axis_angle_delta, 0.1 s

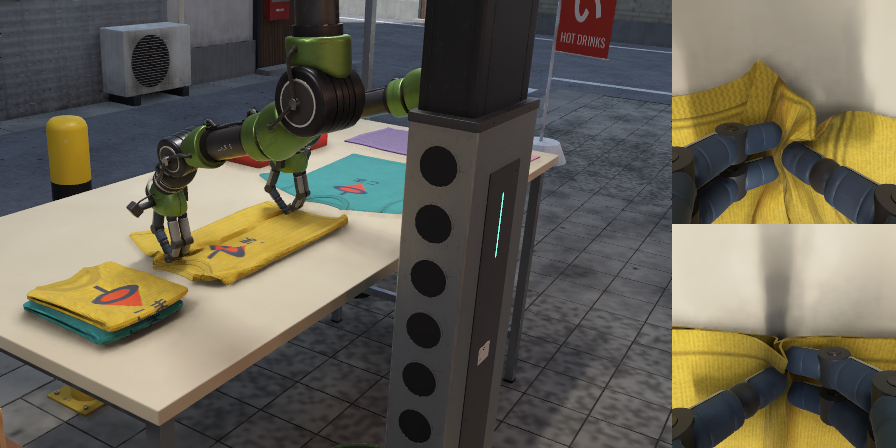R 406 -194 15, 0 5 -100, -99 -16 0, 0, tips 0 -7 140, 12 8 143, -12 8 143. L 411 165 15, 1 -5 -100, 98 -21 2, 0, tips 0 7 141, 12 -10 143, -12 -9 143. Base. Camera -601 1137 603, 51 -78 -35, -83 -56 4

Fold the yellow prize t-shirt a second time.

right position: 0.1 0.0 -0.2; gripper: 0.3; thumb: 0.0 -0.4 0.3; index: 0.0 0.2 0.2; middle: 0.0 0.2 0.1
left position: 0.0 0.0 -0.2; rotation: -0.87 -0.25 -0.42 0.1; gripper: 0.5; thumb: 0.0 0.4 0.3; index: 0.0 -0.2 0.2; middle: 0.0 -0.2 0.2
base: 0.0 0.0 0.0
